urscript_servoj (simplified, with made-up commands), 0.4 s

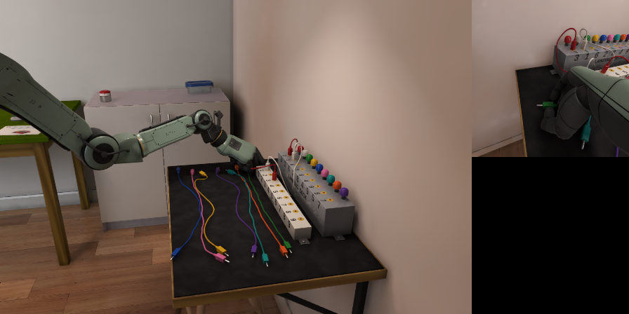R joints -26 33 65 -28 -60 83, 796 277 1, 33 38 -86, 75 -66 0, 9, tips 22 37 128, 23 77 131, 8 53 89, -13 49 80. Torso joints 538. Base. Camera 443 -872 529, 24 90 -38, 97 -25 0
servoj([-0.4510, 0.5749, 1.1382, -0.4819, -1.0502, 1.4552])
rq_move(235)
set_thumb([0.022, 0.037, 0.128])
set_index([0.023, 0.077, 0.131])
set_middle([0.008, 0.053, 0.089])
set_ring([-0.013, 0.049, 0.080])
set_torso([0.538])
set_base([0.000, 0.000, 0.0000])

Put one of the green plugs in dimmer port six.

servoj([-0.4502, 0.5751, 1.1258, -0.4855, -1.0387, 1.4615])
rq_move(233)
set_thumb([0.022, 0.036, 0.129])
set_middle([0.008, 0.053, 0.090])
set_ring([-0.013, 0.049, 0.079])
